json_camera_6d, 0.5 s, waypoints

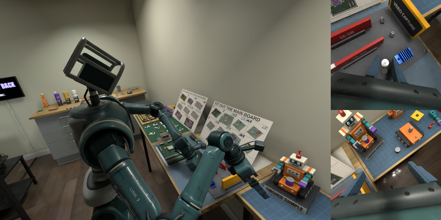R 316 244 534, 68 70 23, -6 36 -93, 110. L 214 332 797, 64 77 5, -39 38 -84, 29. Base. Camera 643, -13 -92 -36
{"right": {"position": [0.316, 0.244, 0.534], "rotation": [0.736, -0.616, -0.283, -0.055, 0.361, -0.931], "gripper": 0.110}, "left": {"position": [0.214, 0.332, 0.797], "rotation": [0.660, -0.516, -0.546, -0.391, 0.384, -0.836], "gripper": 0.029}, "base": [0.000, 0.000, 0.000]}

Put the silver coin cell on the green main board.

{"right": {"position": [0.316, 0.244, 0.534], "rotation": [0.736, -0.616, -0.282, -0.055, 0.361, -0.931], "gripper": 0.110}, "left": {"position": [0.215, 0.334, 0.798], "rotation": [0.660, -0.517, -0.545, -0.391, 0.383, -0.837], "gripper": 0.000}, "base": [0.000, 0.000, 0.000]}
